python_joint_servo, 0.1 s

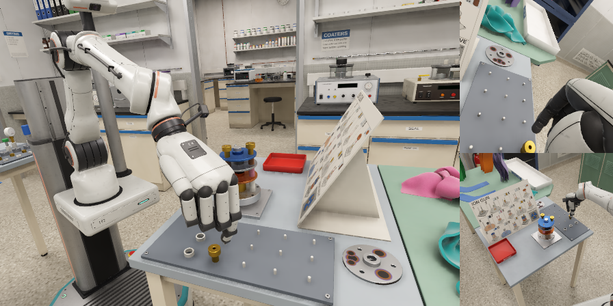R joints 4 16 95 -11 38 -8, 725 -30 69, -1 1 -100, 100 -10 -1, 21, tips 21 37 177, 22 96 178, 9 62 105, -14 57 94, -31 55 84. Torso joints 378. Base. Camera 1050 -327 373, -64 70 -33, 75 65 -7
arm.servo_j([0.074, 0.277, 1.654, -0.189, 0.663, -0.134])
arm.gripper.move(0.021)
arm.move_thumb(0.021, 0.037, 0.177)
arm.move_index(0.022, 0.096, 0.178)
arm.move_middle(0.009, 0.062, 0.105)
arm.move_ring(-0.014, 0.057, 0.094)
arm.move_little(-0.031, 0.055, 0.084)
torso.move(0.378)
base.move(0.000, 0.000, 0.000)

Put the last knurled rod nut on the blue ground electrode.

arm.servo_j([0.102, 0.293, 1.662, -0.118, 0.624, -0.217])
arm.move_thumb(0.021, 0.036, 0.177)
arm.move_little(-0.030, 0.055, 0.084)
